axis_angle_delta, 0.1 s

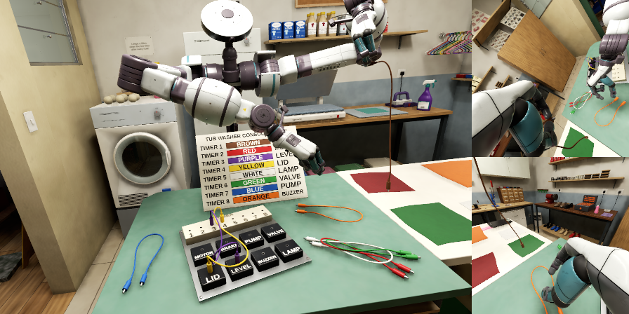R 657 208 168, -23 44 -87, 89 45 -1, 17, tips 22 32 153, 23 84 154, 8 55 93. L 619 399 494, 17 26 -95, -87 50 -2, 0, tips 24 -43 133, 27 -70 136, 9 -56 79. Base. Camera 1442 -127 536, -93 8 -35, 11 99 -7

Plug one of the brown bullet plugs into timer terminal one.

right position: -0.9 2.5 -4.6; rotation: 0.25 0.03 0.97 1.0; gripper: 1.7; thumb: 0.0 0.0 0.0; index: 0.0 0.0 0.0; middle: 0.0 0.0 0.0
left position: -0.5 0.3 -4.3; rotation: 0.06 0.89 -0.45 1.1; gripper: 0.1; thumb: 0.1 -0.7 -0.3; index: 0.1 0.7 -0.4; middle: 0.0 0.0 0.0
base: 0.0 0.0 0.0
